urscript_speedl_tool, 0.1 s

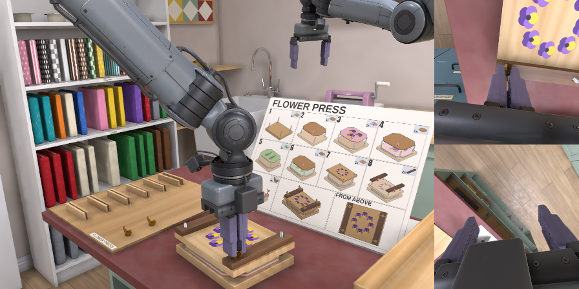R 291 87 1291, -1 99 16, 97 -3 24, 94. L 15 344 610, 0 100 0, 82 0 57, 9. Base. Camera 1286, -1 26 97, 100 4 0

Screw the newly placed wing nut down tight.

speedl(in_tool([0.000, 0.000, 0.000, 0.00, 0.00, 0.00]), a=5) # right
rq_move(0) # right
speedl(in_tool([0.000, 0.000, 0.000, 0.00, 0.00, 0.00]), a=5) # left
rq_move(233) # left
set_base([0.000, 0.000, 0.00])
